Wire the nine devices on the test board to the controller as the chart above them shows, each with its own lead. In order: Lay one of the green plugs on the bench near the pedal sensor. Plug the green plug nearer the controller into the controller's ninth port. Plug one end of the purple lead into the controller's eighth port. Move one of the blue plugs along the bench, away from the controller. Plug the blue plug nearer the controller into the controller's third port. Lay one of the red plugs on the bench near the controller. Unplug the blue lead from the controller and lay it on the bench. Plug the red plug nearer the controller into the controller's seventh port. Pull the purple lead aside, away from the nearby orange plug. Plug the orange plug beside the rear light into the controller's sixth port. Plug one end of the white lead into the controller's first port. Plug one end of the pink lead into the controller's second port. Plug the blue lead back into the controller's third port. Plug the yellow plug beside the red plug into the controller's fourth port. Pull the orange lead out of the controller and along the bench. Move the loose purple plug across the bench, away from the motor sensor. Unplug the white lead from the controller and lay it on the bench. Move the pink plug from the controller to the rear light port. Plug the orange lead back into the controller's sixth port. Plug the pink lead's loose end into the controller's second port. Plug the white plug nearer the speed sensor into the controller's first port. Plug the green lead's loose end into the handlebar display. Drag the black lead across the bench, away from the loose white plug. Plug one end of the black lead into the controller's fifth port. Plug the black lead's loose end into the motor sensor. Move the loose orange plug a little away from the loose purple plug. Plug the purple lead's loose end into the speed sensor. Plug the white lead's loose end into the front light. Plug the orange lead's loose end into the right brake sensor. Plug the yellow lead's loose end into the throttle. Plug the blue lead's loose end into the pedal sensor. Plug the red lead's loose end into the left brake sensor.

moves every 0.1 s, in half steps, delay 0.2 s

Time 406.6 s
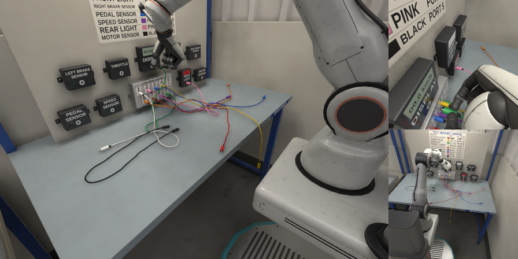C531 R458555480450585515563524574000t525552654i526578656m509564589r486561579l469560572e550472376

R501498498t502512494i502489495m500501499r499501499l500500499
Rt501508496i501494497m500501498r499501498
Rm500500499r500501499
hold
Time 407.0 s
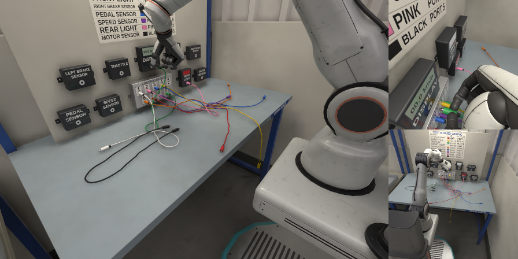C531 R458555480450585516563523574000t525552654i526578656m509565589r485561579l468560572e550472376

R499498502500502497500
R494496505495504494500
R488496509493506492500
R490496510493506492500t501509495i501492496m500500501r500500501l501500501
